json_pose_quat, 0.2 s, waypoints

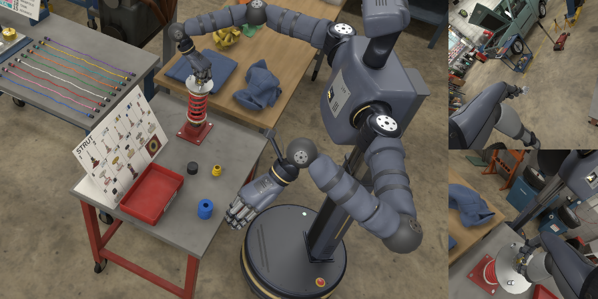R 536 -359 316, 2 0 -100, -91 41 -2, 9, tips 14 35 124, 23 55 124, 6 61 124, -10 43 56, -22 42 51. L 469 429 552, 0 0 -100, -91 -42 0, 96, tips 15 12 123, 21 -106 124, 4 -106 125, -13 -107 122, -28 -104 102. Base. Camera 693 1039 1512, -14 -64 -76, -99 8 11
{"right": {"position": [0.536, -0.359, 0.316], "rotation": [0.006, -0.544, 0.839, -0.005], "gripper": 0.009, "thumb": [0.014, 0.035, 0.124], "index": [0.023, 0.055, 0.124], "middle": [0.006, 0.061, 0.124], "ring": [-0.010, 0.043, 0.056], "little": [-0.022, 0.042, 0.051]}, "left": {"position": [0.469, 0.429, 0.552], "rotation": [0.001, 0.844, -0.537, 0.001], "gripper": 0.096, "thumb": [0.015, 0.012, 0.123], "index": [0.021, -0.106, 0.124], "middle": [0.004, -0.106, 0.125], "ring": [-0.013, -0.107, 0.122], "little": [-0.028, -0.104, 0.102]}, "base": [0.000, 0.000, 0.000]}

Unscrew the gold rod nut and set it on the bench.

{"right": {"position": [0.537, -0.355, 0.314], "rotation": [-0.003, -0.675, 0.738, -0.003], "gripper": 0.000, "thumb": [0.013, 0.060, 0.113], "index": [0.022, 0.048, 0.121], "middle": [0.006, 0.045, 0.117], "ring": [-0.010, 0.044, 0.055], "little": [-0.021, 0.042, 0.051]}, "left": {"position": [0.470, 0.430, 0.551]}}
